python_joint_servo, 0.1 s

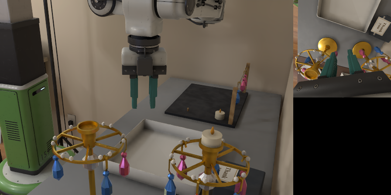R joints 11 89 84 92 -90 -96 -32, 586 -419 1093, 0 0 -100, 95 32 0, 30. Torso joints 480. Base. Camera 758 -1019 1367, -24 89 -39, 96 27 1
arm.servo_j([0.191, 1.559, 1.462, 1.613, -1.565, -1.681, -0.562])
arm.gripper.move(0.030)
torso.move(0.480)
base.move(0.000, 0.000, 0.000)

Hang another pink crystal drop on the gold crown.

arm.servo_j([0.037, 1.559, 1.462, 1.749, -1.580, -1.680, -0.509])
torso.move(0.476)
